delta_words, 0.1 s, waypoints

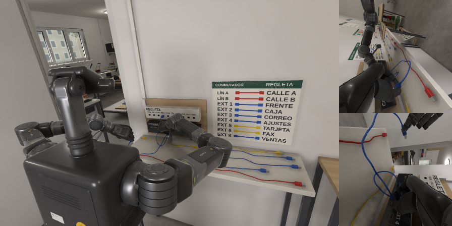R -63 520 994, 22 72 65, -93 -4 36, 0, tips 18 36 124, 16 59 126, 6 44 64, -10 42 57, -21 41 51. L -283 494 897, 25 77 59, -92 0 39, 2, tips 15 -35 124, 16 -60 126, 7 -44 67, -10 -41 60, -21 -41 55. Base. Camera 1456, -4 36 93, 99 10 0

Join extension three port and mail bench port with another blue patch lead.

R right 7 up 1 away 4 tipaway 1 ccw 1 close 1t502536482i507466481m500500500r500500500l500500500 L right 1 tipaway 0 close 2t501493498i500507498m500500500r500500499l500500500 B500500500
